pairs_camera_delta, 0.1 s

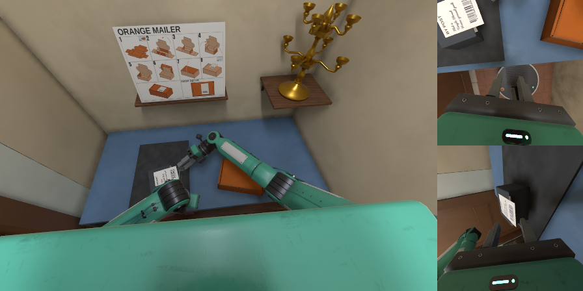R -176 100 808, -78 61 11, 37 32 87, 45. L -124 229 663, 2 41 91, 99 13 -8, 34. Base. Head -5 56. Camera 1703, 0 -56 -83

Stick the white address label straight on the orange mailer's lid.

R: position x=-14 y=+16 z=+13 rotation rx=+0.1 ry=+0.1 rz=+0.0 | L: position x=+0 y=+0 z=+0 | base forward=+0 left=+0 turn_left=+0.0 | head pan=-0.1 tilt=+0.0
